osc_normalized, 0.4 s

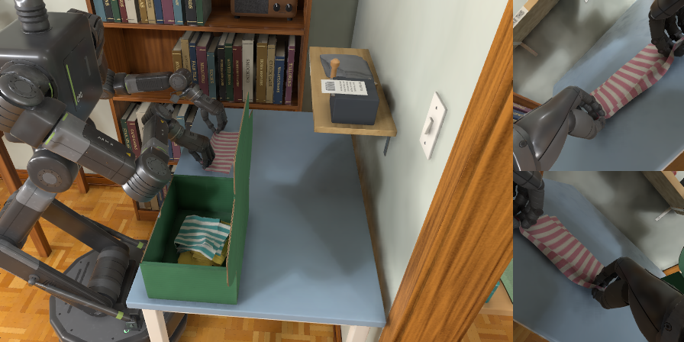R 356 125 780, 14 0 -99, 99 2 14, 0, tips 16 43 123, 21 57 125, 4 57 125, -12 53 121, -27 55 110. L 382 325 780, 14 -4 -99, -94 30 -15, 0, tips 17 -42 122, 21 -57 124, 4 -57 125, -12 -53 122, -28 -56 109. Base. Camera 526 -984 1623, 1 78 -62, 100 0 1

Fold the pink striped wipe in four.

[-0.030, 0.001, 0.007, 0.003, 0.034, 0.001, 0.26, -0.011, -0.186, 0.025, 0.000, 0.140, 0.019, -0.001, 0.108, 0.013, 0.000, 0.127, 0.001, -0.005, 0.122, 0.000, -0.025, 0.008, 0.007, 0.014, 0.028, 0.000, 0.26, -0.007, 0.169, 0.024, 0.000, -0.134, 0.019, -0.001, -0.107, 0.004, 0.000, -0.121, 0.002, -0.003, -0.103, 0.002, 0.000, 0.000, 0.000]
